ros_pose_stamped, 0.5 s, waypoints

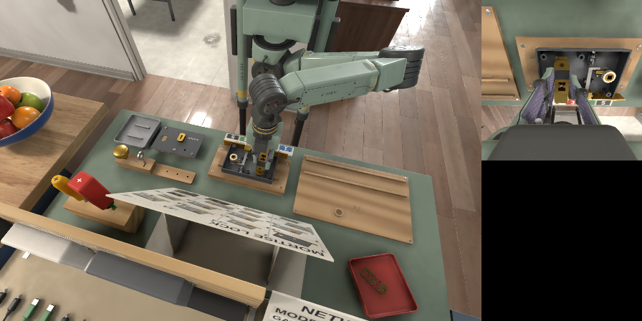R 532 45 72, 0 1 -100, 0 -100 -1, 25. Base. Camera 931 109 687, -51 -17 -84, -28 96 -2
pose: {position: {x: 0.5323, y: 0.0449, z: 0.0715}, orientation: {x: -1.000, y: -0.001, z: 0.000, w: 0.003}}
gripper: {position: 0.0252}
base: {forward: 0.0000, left: 0.0000, turn_left: 0.000}

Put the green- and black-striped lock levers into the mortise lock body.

pose: {position: {x: 0.5322, y: 0.0451, z: 0.0583}, orientation: {x: -1.000, y: -0.001, z: -0.001, w: 0.003}}
gripper: {position: 0.0156}
base: {forward: -0.0001, left: 0.0001, turn_left: 0.000}
